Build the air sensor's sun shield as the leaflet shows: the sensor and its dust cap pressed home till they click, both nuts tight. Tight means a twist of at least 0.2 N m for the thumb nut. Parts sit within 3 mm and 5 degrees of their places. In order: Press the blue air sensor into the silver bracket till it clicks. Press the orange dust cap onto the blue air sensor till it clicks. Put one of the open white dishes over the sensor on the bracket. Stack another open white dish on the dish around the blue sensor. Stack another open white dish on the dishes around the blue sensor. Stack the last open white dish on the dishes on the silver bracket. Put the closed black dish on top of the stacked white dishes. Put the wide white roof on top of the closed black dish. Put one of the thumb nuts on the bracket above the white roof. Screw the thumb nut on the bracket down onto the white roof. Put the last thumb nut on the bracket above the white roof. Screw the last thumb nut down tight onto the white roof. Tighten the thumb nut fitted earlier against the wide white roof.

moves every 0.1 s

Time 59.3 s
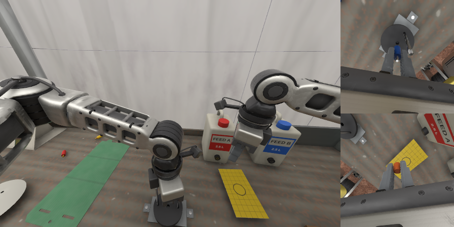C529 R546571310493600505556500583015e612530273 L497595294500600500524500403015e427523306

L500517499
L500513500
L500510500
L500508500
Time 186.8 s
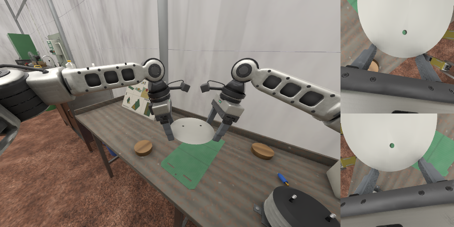C529 R537566334474597501503500600085e600534285 L500565335526597499497500400084e422519303

B500500499
B499500497
B499500494
B499500491
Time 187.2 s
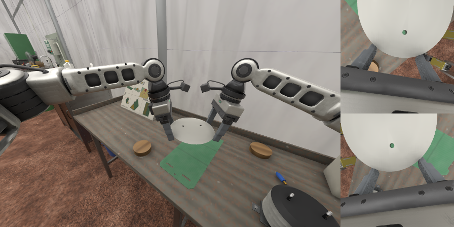C529 R537566334474597501503500600085e599534285 L500565335526597499497500400084e421520303

B499500489
B499500487
B498500485
B498500484
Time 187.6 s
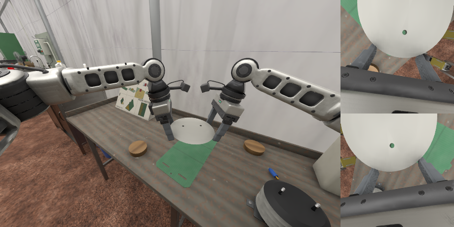C529 R537566334474597501503500600085e599534286 L500565335526597499497500400084e421519303

B498500483
B499500483
B498500483
B498500484
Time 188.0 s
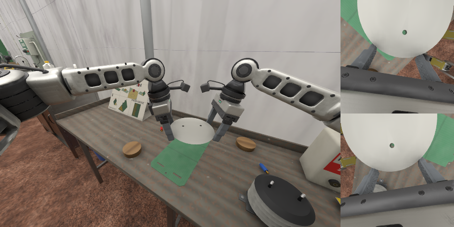C529 R537566334474597501503500600085e599534286 L500565335526597499497500400084e421519303

B498500485
B499500487
B499500489
B499500491
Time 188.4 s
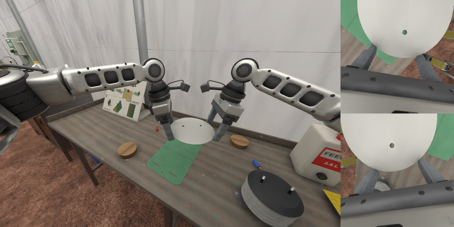C529 R537566334474596501503500600085e599534285 L500565335526597499497500400084e421519303

B499500493
B500500496
B500500498
B500500498
